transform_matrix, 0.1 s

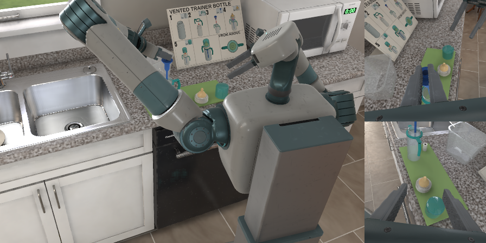R 563 -78 170, 25 72 -65, 95 -32 1, 76. L 589 196 257, 41 -71 -57, -87 -50 -1, 12. Base. Camera -729 523 1008, 75 -23 -62, -27 -96 3
right matrix: 0.203 0.948 0.247 0.563 0.617 -0.319 0.719 -0.078 0.760 0.007 -0.650 0.170; gripper: 0.076
left matrix: 0.283 -0.866 0.413 0.589 -0.498 -0.501 -0.708 0.196 0.820 -0.005 -0.572 0.257; gripper: 0.012
base: 0.000 0.000 0.000

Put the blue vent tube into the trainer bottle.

right matrix: 0.202 0.948 0.247 0.563 0.617 -0.319 0.719 -0.078 0.760 0.007 -0.650 0.170
left matrix: 0.284 -0.866 0.413 0.589 -0.498 -0.501 -0.708 0.196 0.820 -0.005 -0.573 0.202; gripper: 0.000
